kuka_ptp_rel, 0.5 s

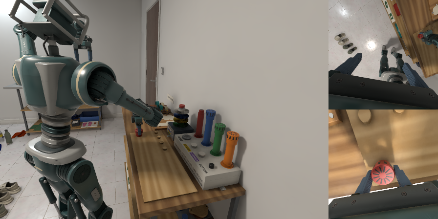R joints 48 29 -68 90 50 -90 102, 461 -137 42, 4 -5 -100, -73 -68 0, 55. L joints -24 135 58 105 135 -99 50, 353 221 504, 0 0 -100, 0 -100 0, 110. Torso joints 491. Base. Camera -439 -755 583, 86 40 -32, 44 -90 5

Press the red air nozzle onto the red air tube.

R: PTP_REL {A1 1.23, A2 0.94, A3 1.20, A4 2.29, A5 1.40, A6 -2.53, A7 0.32}
R: GRIP(41.2)
